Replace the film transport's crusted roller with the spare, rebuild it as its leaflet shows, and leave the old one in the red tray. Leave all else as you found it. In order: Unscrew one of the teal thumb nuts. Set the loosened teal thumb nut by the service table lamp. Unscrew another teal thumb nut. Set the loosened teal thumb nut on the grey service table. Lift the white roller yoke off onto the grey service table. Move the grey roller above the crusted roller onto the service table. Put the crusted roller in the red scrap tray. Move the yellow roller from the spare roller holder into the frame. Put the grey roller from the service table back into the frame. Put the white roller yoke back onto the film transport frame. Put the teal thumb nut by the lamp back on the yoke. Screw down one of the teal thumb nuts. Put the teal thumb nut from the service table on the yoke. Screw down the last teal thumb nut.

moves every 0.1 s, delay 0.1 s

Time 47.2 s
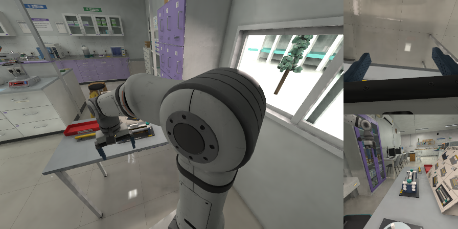C534 R442608335500600500414500450110e510521279

hold
B502500503
B508500510
B516500522
B524501535
R499500500 B532501548
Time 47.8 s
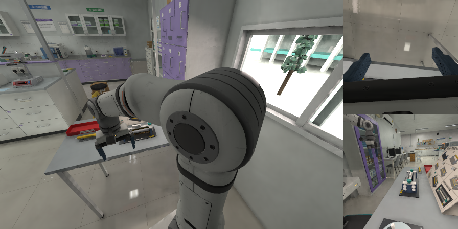C534 R442608335500600500414500450110e511521278

B538502560
B544503571
R499501500 B549504580
B553505586
B553505589
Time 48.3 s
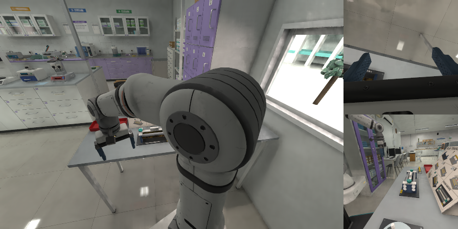C534 R442607335500600500414500450110e512521277

B553506592
B553509590
R497501500 B550509583
B545509576
B542512558
